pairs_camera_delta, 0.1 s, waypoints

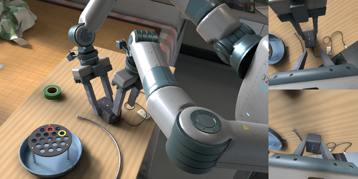R -103 64 1069, 25 92 30, 69 -39 61, 55. L -33 55 1003, -23 68 69, 69 -39 61, 56. Camera 755, 12 -77 -63

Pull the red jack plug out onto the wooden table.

R: position x=+0 y=+0 z=+0 rotation rx=+0.0 ry=+0.0 rz=-0.1 grip=-10 | L: position x=-1 y=+3 z=+2
